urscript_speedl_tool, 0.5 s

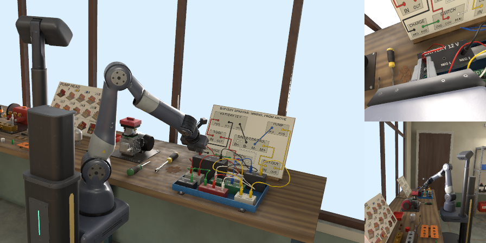R 116 543 1523, 32 69 65, 90 0 -44, 10. Base. Camera 674, 2 26 96, 100 -7 0

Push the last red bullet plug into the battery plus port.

speedl(in_tool([-0.017, -0.002, 0.015, 0.00, 0.00, 0.00]), a=5)
rq_move(255)
set_base([0.000, 0.000, 0.000])
